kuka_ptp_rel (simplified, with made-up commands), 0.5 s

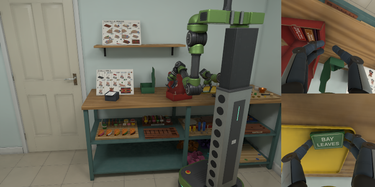R joints 13 11 82 -40 -87 -87, 534 -395 902, 12 -2 -99, 22 98 0, 80, tips 0 -49 146, 12 50 147, -12 46 147. L joints -18 -8 126 -37 -102 -83, 462 155 1041, 36 -17 -92, 13 98 -13, 20, tips 0 19 146, 12 -18 146, -12 -17 146. Torso joints 762. Base. Camera -1032 1237 1542, 85 -43 -30, -45 -89 -1

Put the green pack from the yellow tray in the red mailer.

R: PTP_REL {A1 0.01, A2 -0.12, A3 0.62, A4 0.01, A5 -0.37, A6 -0.32}
R: GRIP(60.4)
R: SET_thumb({thumb_x 0.0, thumb_y 6.6, thumb_z -0.1})
R: SET_index({index_x 0.0, index_y -8.2, index_z -0.5})
R: SET_middle({middle_x 0.0, middle_y -4.6, middle_z 0.0})
